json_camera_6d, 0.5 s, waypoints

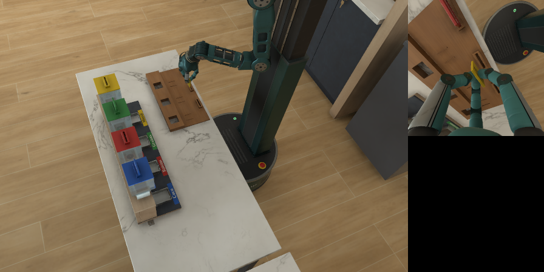R -80 -284 1702, -7 55 83, 79 54 -29, 0, tips 0 -6 151, 11 6 153, -6 3 151. Base. Camera 1347, 6 -55 -83
{"arm": {"position": [-0.080, -0.284, 1.702], "rotation": [0.604, -0.643, 0.471, 0.794, 0.535, -0.287], "gripper": 0.000, "thumb": [0.000, -0.006, 0.151], "index": [0.011, 0.006, 0.153], "middle": [-0.006, 0.003, 0.151]}, "base": [0.000, 0.000, 0.000]}

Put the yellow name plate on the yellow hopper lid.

{"arm": {"position": [-0.190, -0.278, 1.546], "rotation": [0.597, -0.654, 0.465, 0.800, 0.524, -0.292], "gripper": 0.030, "thumb": [0.000, 0.016, 0.136], "index": [-0.024, -0.014, 0.125], "middle": [0.023, -0.014, 0.126]}, "base": [0.000, 0.000, 0.000]}
